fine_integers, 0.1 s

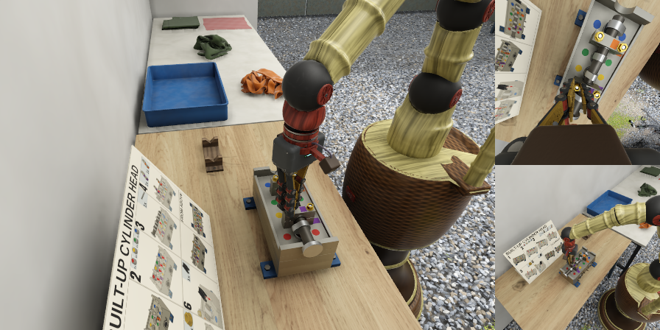R 522 249 162, 0 -1 -100, -90 -43 0, 12. Base. Camera 713 703 659, -16 -76 -63, -98 19 1
52245,24856,16202,26519,-16757,44,1177,0,0,0

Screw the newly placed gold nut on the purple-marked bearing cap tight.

52334,24958,16234,21623,-22817,60,36,4,3,1
